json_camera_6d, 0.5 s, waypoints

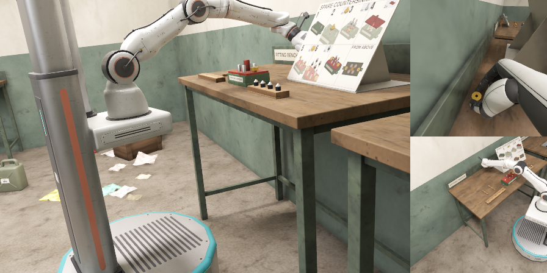R 537 -304 1472, 62 70 35, 29 21 -93, 11, tips 24 43 176, 22 89 178, 9 62 96, -14 58 85, -30 58 77. Base. Camera 1058, -11 -95 -28
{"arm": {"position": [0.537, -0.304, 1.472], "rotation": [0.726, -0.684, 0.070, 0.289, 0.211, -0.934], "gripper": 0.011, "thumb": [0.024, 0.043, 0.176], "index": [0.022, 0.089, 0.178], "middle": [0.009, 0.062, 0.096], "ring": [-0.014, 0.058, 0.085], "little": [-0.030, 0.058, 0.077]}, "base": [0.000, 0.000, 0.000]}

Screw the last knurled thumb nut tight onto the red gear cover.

{"arm": {"position": [0.502, -0.309, 1.479], "rotation": [0.728, -0.682, 0.073, 0.288, 0.207, -0.935], "gripper": 0.000, "thumb": [0.022, 0.052, 0.174], "index": [0.023, 0.080, 0.176], "middle": [0.009, 0.063, 0.089], "ring": [-0.015, 0.060, 0.080], "little": [-0.030, 0.059, 0.073]}, "base": [0.000, 0.000, 0.000]}
